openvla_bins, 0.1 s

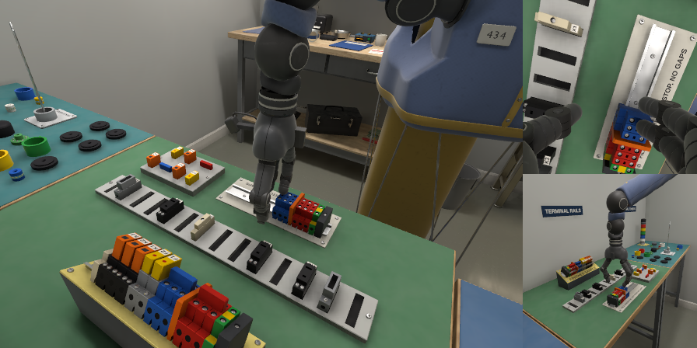R 17 45 556, -4 82 56, 31 -53 79, 68, tips 0 -46 177, 15 44 178, -15 45 177. Camera 418, 5 -83 -56

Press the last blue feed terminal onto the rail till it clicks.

128 130 129 128 128 128 114 128 128 128 128 128 128 128 128 128
